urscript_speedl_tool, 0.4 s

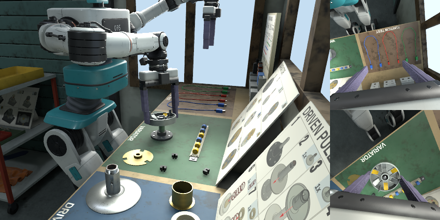R -11 343 854, 6 99 -11, 86 0 51, 103. L 206 136 1254, 0 100 0, 33 0 94, 128. Base. Camera 1217, 0 35 94, 100 0 0

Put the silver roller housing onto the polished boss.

speedl(in_tool([-0.003, 0.000, 0.013, -0.01, 0.28, 0.00]), a=5) # right
rq_move(69) # right
speedl(in_tool([0.000, 0.000, 0.000, 0.00, 0.00, 0.00]), a=5) # left
rq_move(0) # left
set_base([0.000, 0.000, 0.000])
